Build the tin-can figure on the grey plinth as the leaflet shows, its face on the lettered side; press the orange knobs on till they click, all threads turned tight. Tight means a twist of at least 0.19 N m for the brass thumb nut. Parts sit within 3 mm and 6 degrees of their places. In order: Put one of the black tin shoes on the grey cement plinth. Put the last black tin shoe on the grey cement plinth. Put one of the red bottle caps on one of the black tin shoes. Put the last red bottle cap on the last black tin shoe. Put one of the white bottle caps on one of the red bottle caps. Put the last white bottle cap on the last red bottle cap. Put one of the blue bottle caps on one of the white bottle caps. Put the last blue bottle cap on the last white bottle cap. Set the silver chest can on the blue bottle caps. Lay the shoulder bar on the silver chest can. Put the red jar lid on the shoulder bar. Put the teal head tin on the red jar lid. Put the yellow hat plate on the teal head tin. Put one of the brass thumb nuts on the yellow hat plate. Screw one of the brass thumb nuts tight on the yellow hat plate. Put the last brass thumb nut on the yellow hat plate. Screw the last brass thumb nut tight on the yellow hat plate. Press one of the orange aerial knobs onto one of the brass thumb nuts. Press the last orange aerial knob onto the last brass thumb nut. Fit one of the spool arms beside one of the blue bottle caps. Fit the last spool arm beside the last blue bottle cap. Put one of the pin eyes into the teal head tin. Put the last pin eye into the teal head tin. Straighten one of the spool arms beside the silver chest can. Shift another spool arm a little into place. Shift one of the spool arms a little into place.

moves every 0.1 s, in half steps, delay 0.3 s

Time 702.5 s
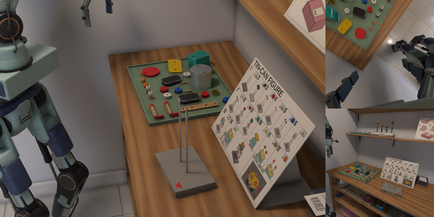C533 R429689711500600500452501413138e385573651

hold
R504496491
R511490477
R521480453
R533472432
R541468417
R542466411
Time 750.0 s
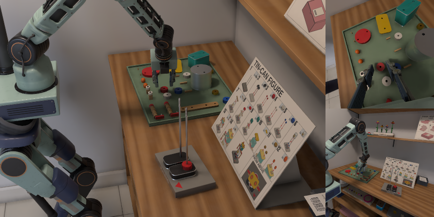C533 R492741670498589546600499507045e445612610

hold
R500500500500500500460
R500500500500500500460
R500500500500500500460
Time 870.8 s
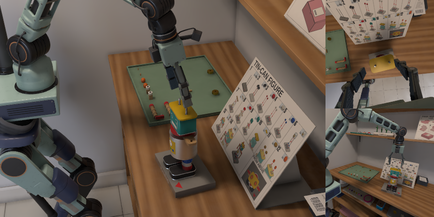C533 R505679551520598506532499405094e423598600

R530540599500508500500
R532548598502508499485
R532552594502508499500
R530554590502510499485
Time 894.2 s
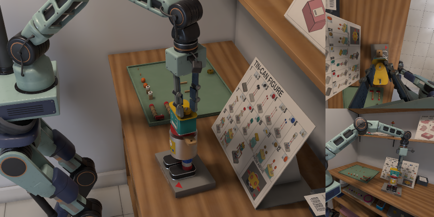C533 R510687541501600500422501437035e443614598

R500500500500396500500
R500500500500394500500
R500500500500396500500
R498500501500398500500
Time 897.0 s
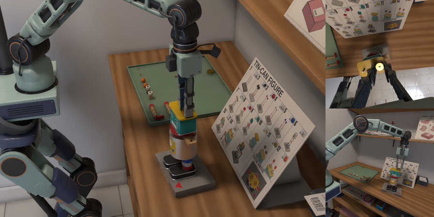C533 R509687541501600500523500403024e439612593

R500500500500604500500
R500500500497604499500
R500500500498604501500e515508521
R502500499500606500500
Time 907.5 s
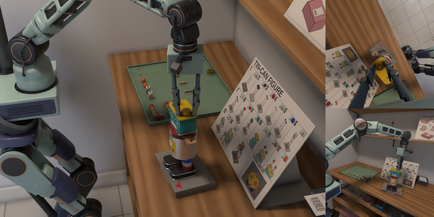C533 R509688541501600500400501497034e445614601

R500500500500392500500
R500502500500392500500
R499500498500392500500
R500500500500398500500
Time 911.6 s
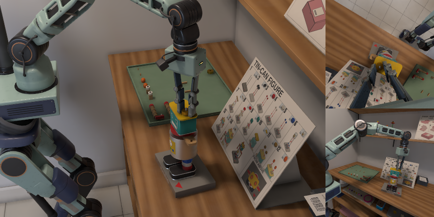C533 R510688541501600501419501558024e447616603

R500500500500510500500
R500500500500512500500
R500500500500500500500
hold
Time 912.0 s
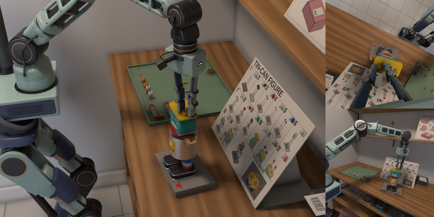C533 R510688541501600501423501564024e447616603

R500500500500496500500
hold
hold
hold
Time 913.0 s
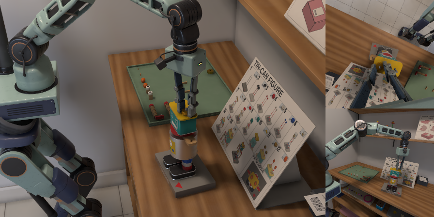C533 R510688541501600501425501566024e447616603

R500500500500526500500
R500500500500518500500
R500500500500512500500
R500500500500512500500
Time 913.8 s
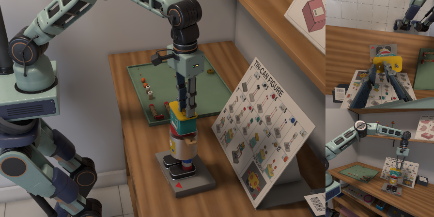C533 R510688541501600500449500586025e448617604

R500500500500532500500
R500500500500530500500
R500500500500518500500
hold
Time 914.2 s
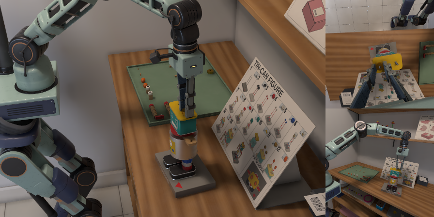C533 R510688541502600500463500593025e449617605

hold
R500500500500502500511
hold
hold
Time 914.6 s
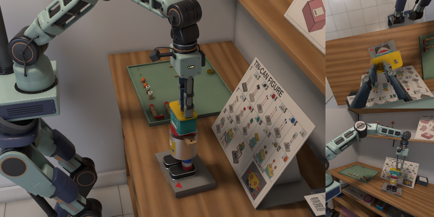C533 R510688541502600500473500596024e449618605

hold
hold
hold
R500482500
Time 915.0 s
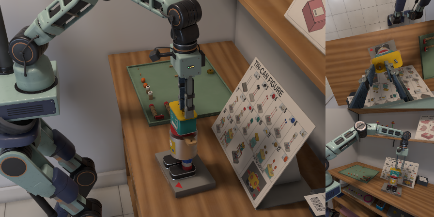C533 R510688541502600500474500597035e449618605

R498460501
R493432504500496500500
R486416512501490502500
R476418523499482503500
R467430537500476504500
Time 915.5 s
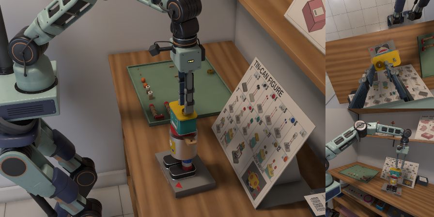C533 R509682541501600500474500596035e448617605

R463454550498472505500
R466474557498468505500
R471490562498466505500
R475500562498464505503
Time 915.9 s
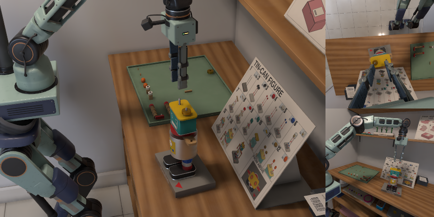C533 R503665548500600500460500592035e443611607

R479508565496462506500
R484514566496462506500
R490520564497462504500
R495522561497462504500e471482535
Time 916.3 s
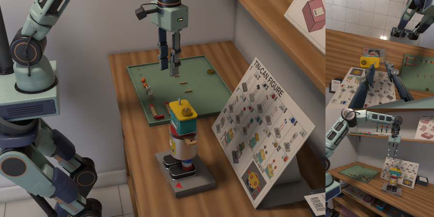C533 R497664561497600497438500578038e434602618

R498524562496462505500e474486533
R500526563496464505500
R501528560495464503500
R503528559496464502500
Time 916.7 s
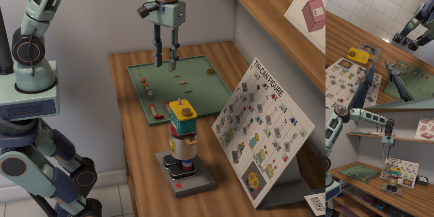C533 R495668574496600493418500557038e426596626

R506528560496464502500
R508530559496462502500
R509530558495462503500
R511530557496464500500
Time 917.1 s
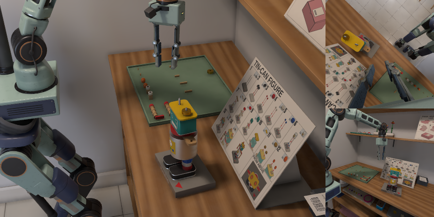C533 R496675588496599488405500532038e420594631

R514532558496464500500
R514532558496462500500
R516532557496462500500
R516530554495464498500
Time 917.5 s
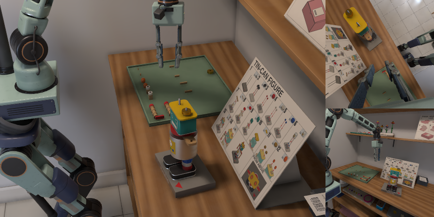C533 R498681600500599483400500505038e417593635

R517532556495464498500
R520532557496462497500
R520532557496462497500
R521530554496462497500
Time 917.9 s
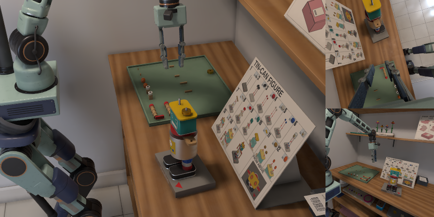C533 R502688613505598480403500477039e416593638

R521530554496462497500
R521532554496464497500
R522532556495464496500
R525532557497462495500
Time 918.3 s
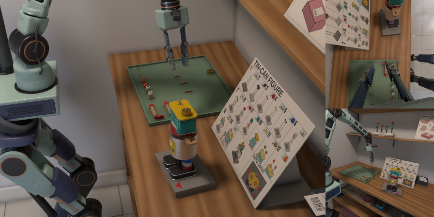C533 R506695625512597479413500450038e417594641

R523530554498462496500
R523530554498464496500
R524530555497464495500
R525530554497462495500
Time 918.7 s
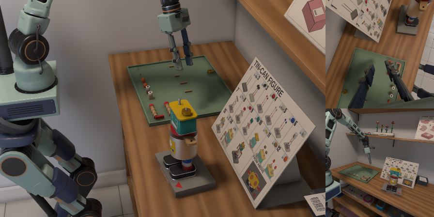C533 R511702637521596480431500428038e418596645

R525530553497464495500
R525530554499462494500
R524530555500462496500
R525530553500464496500
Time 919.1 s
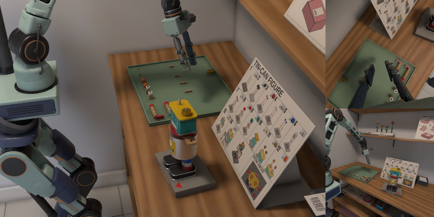C533 R517709649529595484453500412038e421598648

R525530554499464494500
R525530557501462493500
R524528555502462495500
R525528554502462495500
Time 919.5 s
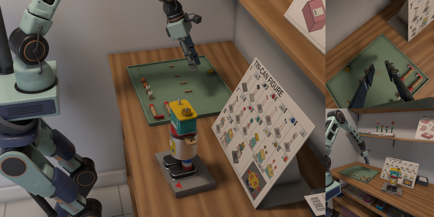C533 R522715660535593492479500402038e426601650

R525530554502464495500
R525528557502464495500
R522528556502464495500
R524528560504466494500
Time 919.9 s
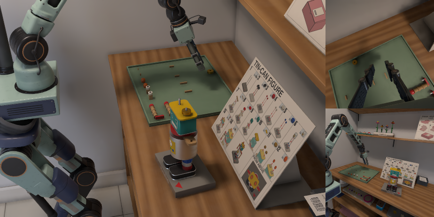C533 R528721673540592503508500400038e432605650

R526534565502468495500
R528536573503470496500
R524536578503476496500
R523534576503482496500
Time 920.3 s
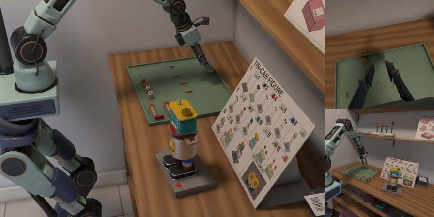C533 R533728685541590514533500406038e439611648

R514526563502490499500
R509518540502496499500
R504508521
hold
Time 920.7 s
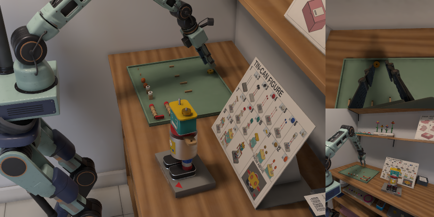C533 R538734700540589521547500412038e448621651

hold
hold
hold
R502510499
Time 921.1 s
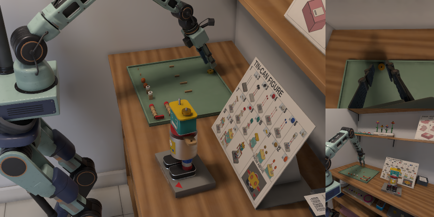C533 R539737706540589522549500413038e449625654

R502522499
R502532499
R502532499
R502524499
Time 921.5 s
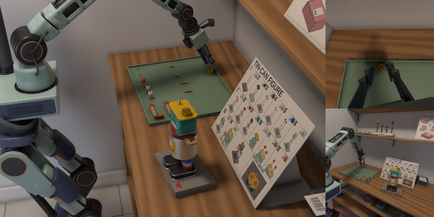C533 R539738705540589523549500413039e450625654

R502516499
hold
hold
R500500500500500500461
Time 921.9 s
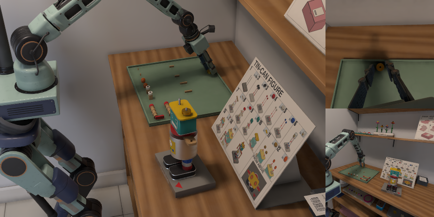C533 R540744705540589523549500413038e452629655

hold
hold
hold
hold
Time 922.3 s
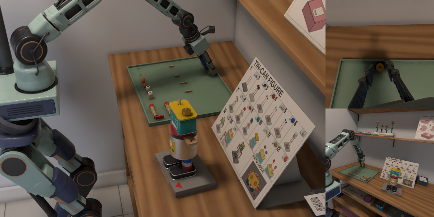C533 R540745705540589523549500413038e452629655

hold
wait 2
R499482498
R497460495
R493440472500502500500
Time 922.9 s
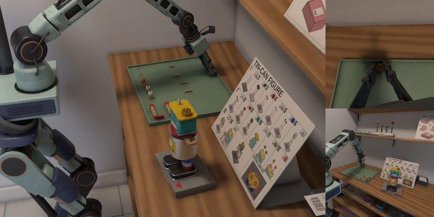C533 R540745705540589523549500413024e452629655

R489430447
R482430426
R481434413498502501500
R480440407498504501500
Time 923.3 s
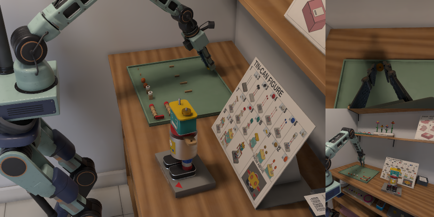C533 R539737703541589522548500412024e449624653

R477444406501504502500
R478448404501504502500
R478450404
R477452402499504503500
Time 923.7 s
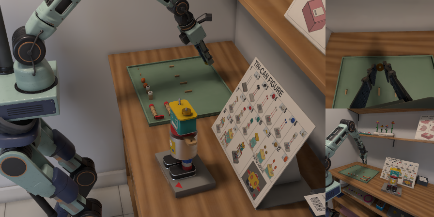C533 R535723685542588521547499412024e442610640

R477454402
R478454399498504501500
R478456399500504500500
R479456401500504500500
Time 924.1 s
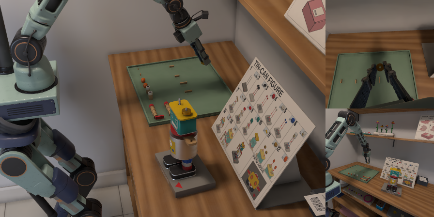C533 R530712664542589520544500410024e433601626

R478458399
R476460400499504503500
R476460400
R478462399500504500500
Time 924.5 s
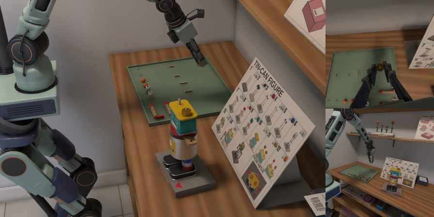C533 R525704645543588519542499409024e422595615

R477462397500504500500
R476462396500504500500
R475464398498504501500
R477466397498504501500
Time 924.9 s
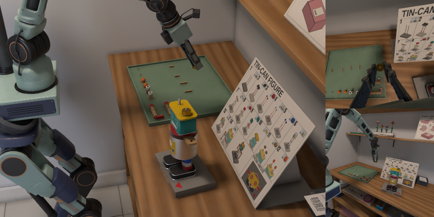C533 R520694621543589518539499408024e413591609

R477468397500504500500
R478468395500504500500
R477468393500504500500
R475472394501504502500
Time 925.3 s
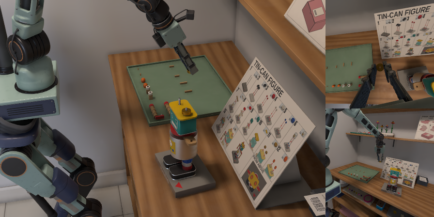C533 R514686598543589516537499407024e406589606

R477476397500504500500
R477484402
R479490410498502501500
R486502433
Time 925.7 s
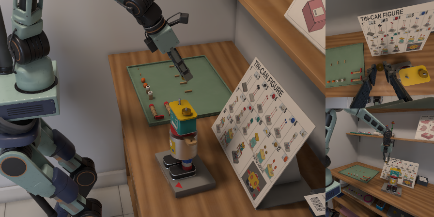C533 R509679575543589515534500406024e404590601

R493512459
R495512482
hold
hold
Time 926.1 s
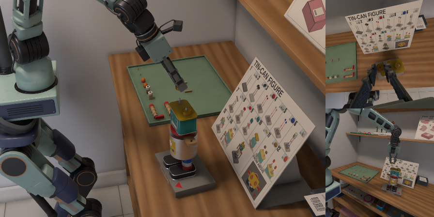C533 R504677557543589515533500406024e405592594

hold
hold
R502504499499500498500
R502508499498500496500
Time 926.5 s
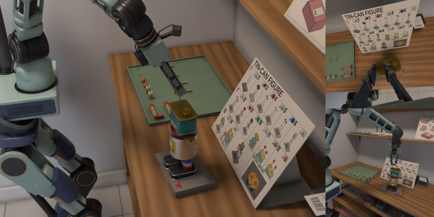C533 R504678554543589514533499405024e405593593

R500510500
R499510503
R501510502
R500512500
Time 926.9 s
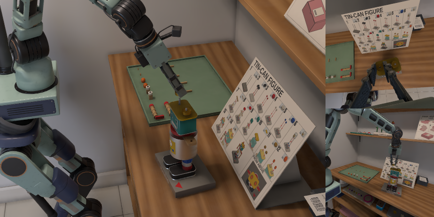C533 R504679554544589513533498405024e405593593

R500512500
R500510500
R500510500
R500510500
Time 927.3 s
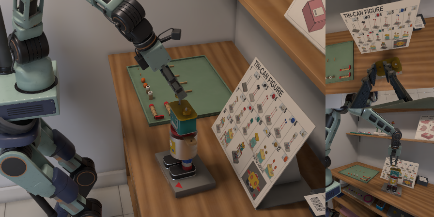C533 R504682554544589513533498406024e405593593

R500512500
R500510500
R500510500
R500510500
